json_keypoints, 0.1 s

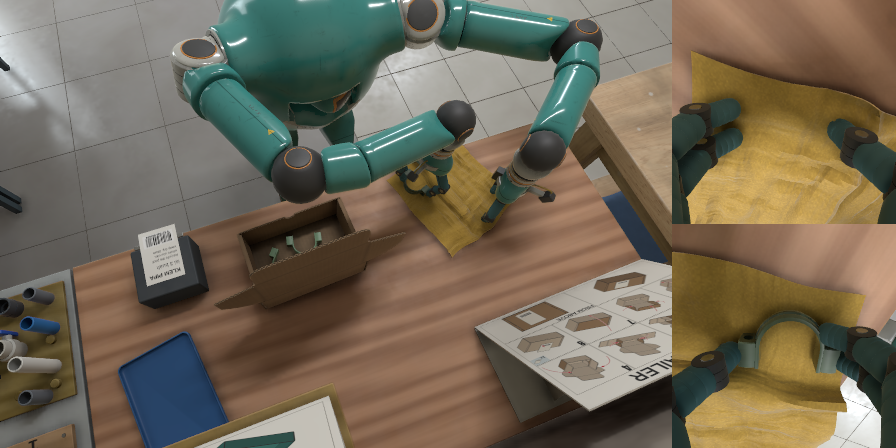R 377 152 804, -1 -9 -100, -86 -50 6, 58, tips 0 -38 145, 12 31 146, -12 43 147. L 484 296 797, -1 0 -100, 64 -77 0, 60, tips 0 39 145, 12 -38 146, -12 -37 146. Base. Camera 715 -179 1646, -33 13 -93, 33 94 1
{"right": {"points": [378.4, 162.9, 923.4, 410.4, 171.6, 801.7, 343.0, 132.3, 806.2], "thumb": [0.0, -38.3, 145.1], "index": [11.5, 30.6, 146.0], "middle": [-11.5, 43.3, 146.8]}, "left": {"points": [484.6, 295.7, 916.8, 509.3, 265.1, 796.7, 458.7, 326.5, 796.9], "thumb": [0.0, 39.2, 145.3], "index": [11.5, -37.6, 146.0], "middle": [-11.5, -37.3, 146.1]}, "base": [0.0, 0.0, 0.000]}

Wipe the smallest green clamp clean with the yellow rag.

{"right": {"points": [379.6, 164.0, 922.5, 404.8, 168.6, 801.1, 350.3, 136.8, 805.1], "thumb": [0.0, -5.4, 136.0], "index": [11.5, 11.1, 140.9], "middle": [-11.5, 13.3, 141.4]}, "left": {"points": [484.8, 296.5, 911.2, 509.9, 264.4, 791.4, 458.5, 326.5, 791.1], "thumb": [0.0, 39.5, 145.9], "index": [11.5, -38.5, 147.1], "middle": [-11.5, -38.4, 147.1]}, "base": [0.1, 0.1, 0.000]}
